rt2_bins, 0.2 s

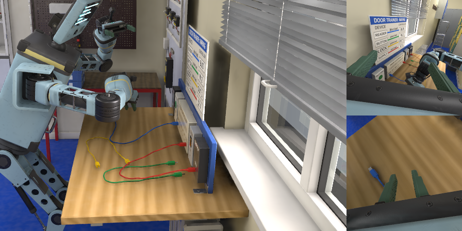R 439 -5 96, 24 53 -81, 91 -40 0, 32. L 402 139 444, 48 -87 -7, -87 -47 -15, 110. Base. Camera 422 -1914 764, 11 93 -35, 99 -11 4

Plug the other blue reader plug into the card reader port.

0 110 140 126 128 127 156 181 128 128 128 128 128 128 0 128 128 128
